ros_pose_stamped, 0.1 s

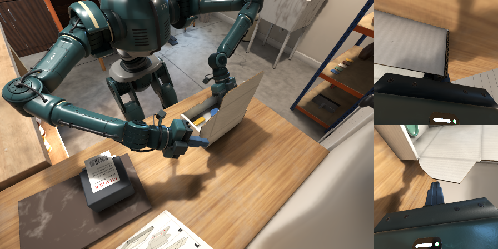R 589 -159 140, 47 78 -41, 2 45 89, 0. L 487 129 28, 56 -2 -83, 3 100 0, 9. Base. Camera 761 -424 610, -43 45 -78, 67 74 5
right_pose: {position: {x: 0.5890, y: -0.1594, z: 0.1399}, orientation: {x: 0.135, y: 0.827, z: 0.507, w: 0.201}}
right_gripper: {position: 0.0000}
left_pose: {position: {x: 0.4874, y: 0.1288, z: 0.0284}, orientation: {x: 0.016, y: 0.957, z: -0.007, w: 0.291}}
left_gripper: {position: 0.0089}
base: {forward: 0.0000, left: 0.0000, turn_left: 0.000}

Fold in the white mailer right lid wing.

right_pose: {position: {x: 0.5932, y: -0.1476, z: 0.1406}, orientation: {x: 0.135, y: 0.828, z: 0.505, w: 0.203}}
left_pose: {position: {x: 0.4873, y: 0.1290, z: 0.0244}, orientation: {x: 0.016, y: 0.957, z: -0.008, w: 0.290}}
left_gripper: {position: 0.0003}
base: {forward: 0.0000, left: 0.0001, turn_left: 0.000}
